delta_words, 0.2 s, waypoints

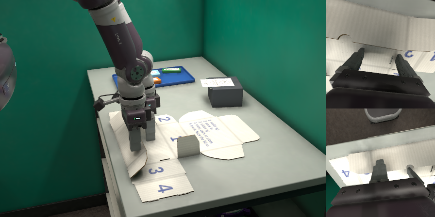R -96 534 887, -1 100 -1, -28 1 96, 0. L -73 571 1046, 0 100 0, -28 0 96, 90. Base. Camera 585, -2 43 90, 100 4 0

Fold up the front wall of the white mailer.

R right 10 down 18 away 4 tipaway 1 tipright 1 L left 2 down 12 cw 1 open 1 B500500500
